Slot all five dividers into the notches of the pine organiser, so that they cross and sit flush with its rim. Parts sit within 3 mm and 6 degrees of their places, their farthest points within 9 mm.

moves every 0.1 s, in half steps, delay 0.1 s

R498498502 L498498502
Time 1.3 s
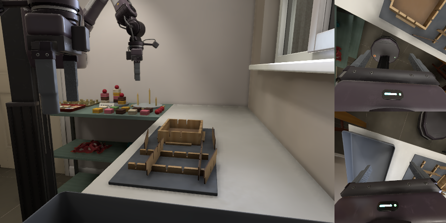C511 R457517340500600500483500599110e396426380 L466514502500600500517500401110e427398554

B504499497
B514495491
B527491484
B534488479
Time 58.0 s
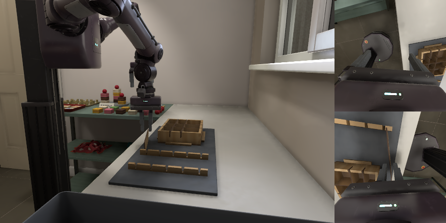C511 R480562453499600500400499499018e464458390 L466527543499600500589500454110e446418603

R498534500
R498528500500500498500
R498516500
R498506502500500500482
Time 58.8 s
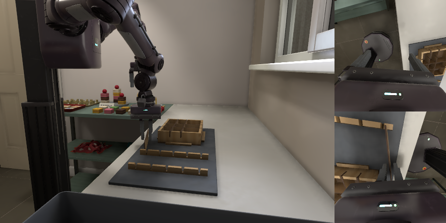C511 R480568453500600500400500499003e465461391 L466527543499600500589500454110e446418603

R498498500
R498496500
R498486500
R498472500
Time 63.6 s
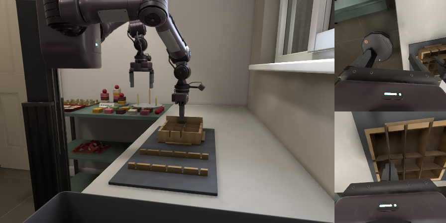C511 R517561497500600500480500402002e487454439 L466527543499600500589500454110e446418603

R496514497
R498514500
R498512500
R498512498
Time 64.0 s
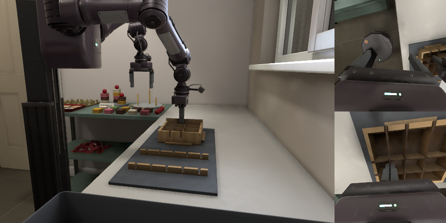C511 R517564497500600500480500402002e487456440 L466527543499600500589500454110e446418603

R498512498
R498512498
R498512498
R498512498
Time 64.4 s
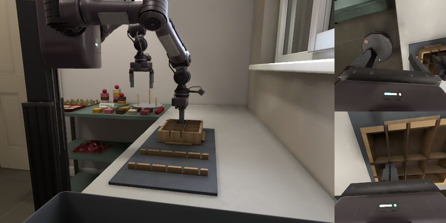C511 R517566497500600500480500402002e487457440 L466527543499600500589500454110e446418603

R498508500500500500500
R498508500
hold
hold
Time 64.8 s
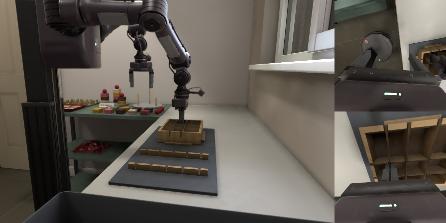C511 R517567497500600500480500402002e487458441 L466527543499600500589500454110e446418603

R500500498
hold
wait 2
R498498498
hold
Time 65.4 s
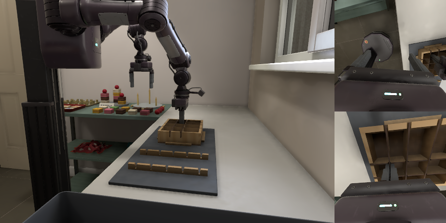C511 R517567496500600500480500402002e487457440 L466527543499600500589500454110e446418603

hold
R498498500
R498498500500500500516
hold
hold
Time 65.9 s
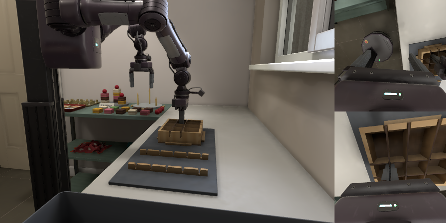C511 R517567496500600500480500402003e487457440 L466527543499600500589500454110e446418603

hold
hold
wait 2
R498492498
R496478497
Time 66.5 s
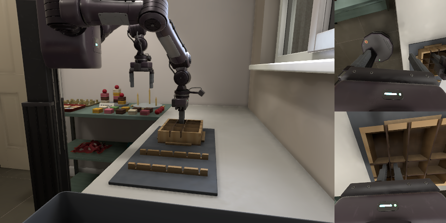C511 R517565497500600500480500402018e487457440 L466527543499600500589500454110e446418603

R496452497
R495428495
R490412488
R478414475500500500540
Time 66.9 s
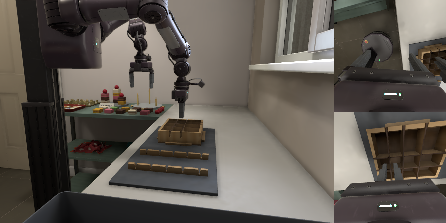C511 R515550495500600500480500402018e487449435 L466527543499600500589500454110e446418603

R466434463500500500540
R458458453500500502540
R465480459500500502540
R479492474500500500540
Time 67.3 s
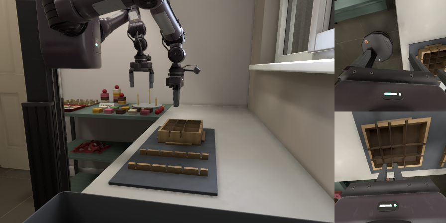C511 R508542486500600500480500402038e483443424 L466527543499600500589500454110e446418603

R488498490500500500540
R494500499500500500540
R498500502500500500540
R498500500500500500540
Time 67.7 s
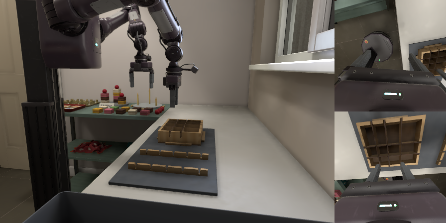C511 R507542486500600501480500402068e483443422 L466527543499600500589500454110e446418603

R498498498500500500540
R498498498500500500528e501496506
Re501496506
hold
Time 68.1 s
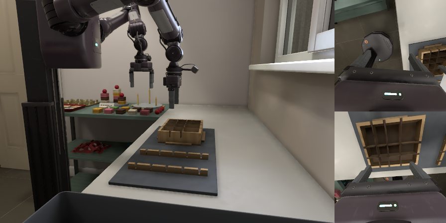C511 R507542486500600500480500402110e483442422 L466527543499600500589500454110e446418603

hold
hold
hold
hold
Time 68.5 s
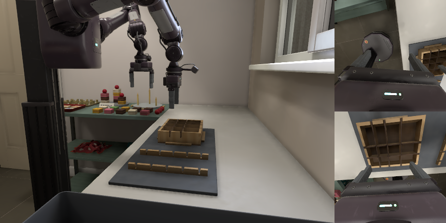C511 R507542486500600500480500402110e483442422 L466527543499600500589500454110e446418603

R498500500
hold
hold
hold
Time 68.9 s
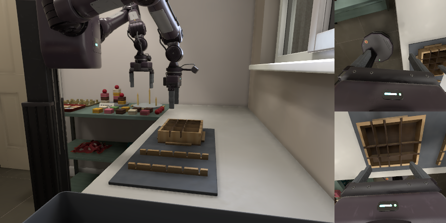C511 R507542486500600500480500402110e483442422 L466527543499600500589500454110e446418603

done
